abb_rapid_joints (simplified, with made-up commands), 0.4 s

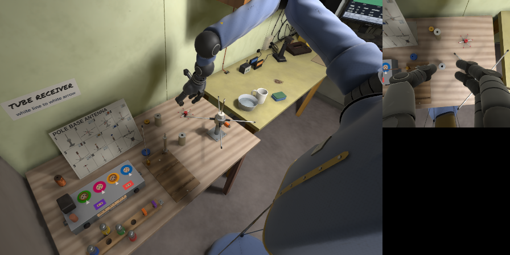R joints 106 42 -111 125 -79 -18 -79, 707 -230 1159, 35 -13 -93, -33 -94 1, 43, tips 0 -33 177, 15 32 178, -15 32 178. Torso joints 895. Base. Camera 269 427 1837, 35 -57 -74, -81 -58 6
MoveAbsJ [106.3,41.5,-111.5,124.9,-79.3,-17.7,-78.5], v10, fine, tool0;
g_MoveTo 42.6;
Set_thumb [0.0,-33.4,176.9];
Set_index [15.2,31.6,178.2];
Set_middle [-15.2,31.9,177.7];
Set_torso [895.5];
Set_base [0.0,0.0,0.0];

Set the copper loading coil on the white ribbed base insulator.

MoveAbsJ [102.5,28.8,-110.2,112.6,-79.3,-16.8,-73.5], v400, fine, tool0;
g_MoveTo 42.7;
Set_thumb [0.0,-33.3,176.8];
Set_index [15.2,30.8,178.2];
Set_middle [-15.2,32.4,177.7];
Set_base [0.1,0.0,0.0];
